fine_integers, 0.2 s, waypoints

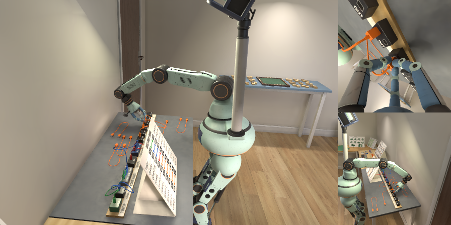R 479 -207 62, -62 2 -78, 37 -87 -31, 8, tips 0 -16 146, 2 1 143, -14 9 146. Base. Camera 201 1372 843, 6 -91 -41, -100 -8 4
47899,-20685,6245,-27224,-6944,9390,760,0,-1634,14586,159,116,14298,-1425,942,14591,0,0,0

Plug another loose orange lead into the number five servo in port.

47810,-20704,6111,-27173,-6930,9460,1455,0,-1901,14521,489,298,14313,-1660,1033,14528,-7,-47,0
